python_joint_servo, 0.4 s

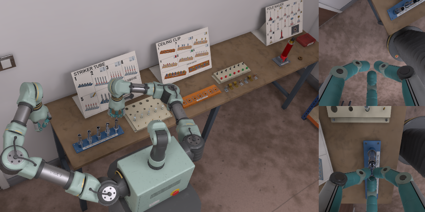R joints 81 21 -76 92 126 -126 -37, 520 -78 172, 0 0 -100, -87 49 0, 6, tips 0 -10 146, 9 5 146, -10 6 145. L joints 131 51 -111 93 -108 125 -94, 471 332 388, 0 0 -100, 0 -100 0, 9, tips 0 13 147, 11 -6 146, -11 -6 147. Torso joints 364. Base. Camera -476 455 1687, 48 -40 -78, -52 -85 11
right.servo_j([1.415, 0.373, -1.322, 1.606, 2.203, -2.202, -0.647])
right.gripper.move(0.006)
right.move_thumb(0.000, -0.010, 0.146)
right.move_index(0.009, 0.005, 0.146)
right.move_middle(-0.010, 0.006, 0.145)
left.servo_j([2.283, 0.886, -1.943, 1.616, -1.891, 2.175, -1.645])
left.gripper.move(0.009)
left.move_thumb(0.000, 0.013, 0.147)
left.move_index(0.011, -0.006, 0.146)
left.move_middle(-0.011, -0.006, 0.147)
torso.move(0.364)
base.move(0.000, 0.000, 0.000)

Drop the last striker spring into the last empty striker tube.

right.servo_j([1.354, 0.371, -1.315, 1.603, 2.130, -2.178, -0.676])
right.gripper.move(0.000)
right.move_thumb(0.000, 0.001, 0.140)
right.move_index(-0.006, -0.003, 0.136)
right.move_middle(0.004, -0.002, 0.137)
left.gripper.move(0.010)
left.move_index(0.011, -0.007, 0.147)
left.move_middle(-0.011, -0.007, 0.147)
